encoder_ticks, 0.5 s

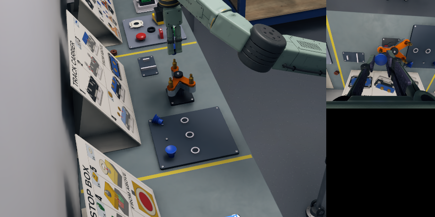R joints -17 115 79 78 67 105 111, 710 -242 162, 0 0 -100, -3 100 0, 29. Torso joints 584. Camera 929 915 923, -11 -75 -66, -97 21 -8
1854,3358,2949,2941,2807,3240,3316,29,584

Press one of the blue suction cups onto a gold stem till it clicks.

1849,3349,2952,2954,2812,3229,3312,0,584
